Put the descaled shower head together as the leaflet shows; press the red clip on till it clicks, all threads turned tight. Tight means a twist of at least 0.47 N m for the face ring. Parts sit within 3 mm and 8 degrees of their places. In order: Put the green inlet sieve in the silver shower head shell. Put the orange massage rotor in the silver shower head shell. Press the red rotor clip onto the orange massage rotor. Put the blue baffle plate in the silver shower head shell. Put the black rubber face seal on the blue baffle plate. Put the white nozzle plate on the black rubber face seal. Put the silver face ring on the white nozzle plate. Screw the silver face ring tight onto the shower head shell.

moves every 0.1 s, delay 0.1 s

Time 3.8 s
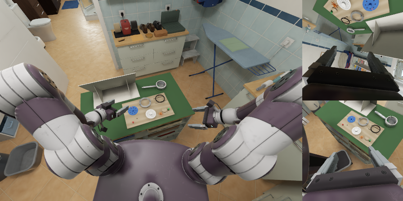C556 R554644317439573531541495591094e570539280 L452640338546549574413510548094e433544286

hold
B500498502
B500492505
B500484511
R503500499 L503499499 B501476517
B502469522
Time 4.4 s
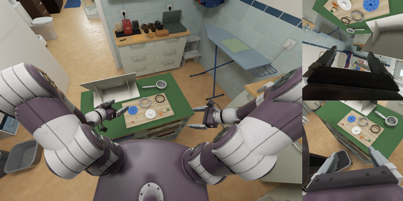C556 R554644317439573531541495591094e571539280 L453640338546549574413510548094e435544286

B502461527
B502454533
B502449537
B503444540
B504439543
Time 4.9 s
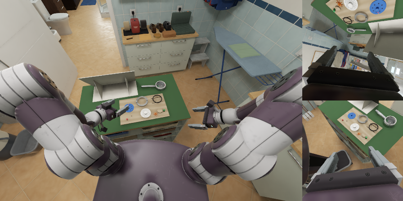C556 R554644317439573531541495591094e570539280 L453640338546549574413510548094e434544286

B504434547
B504431549
B505429550
B505426552
B505427552
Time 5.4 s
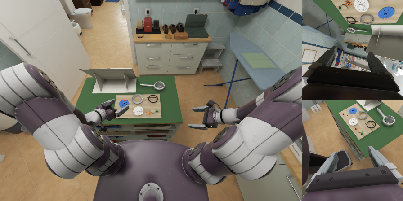C556 R554644318439573531541495591094e570539280 L452640338546549574413510548094e433544287

B505428552
B505429551
B504432549
B504434547
B503439543
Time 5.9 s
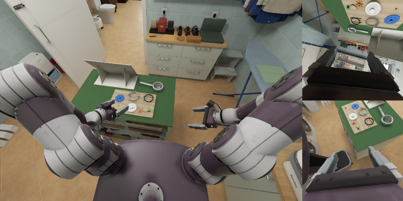C556 R554644317439573531541495591094e569539280 L452640338546549574413510548094e433544286

B503444540
B503449537
B502455532
B502461527
B501469522
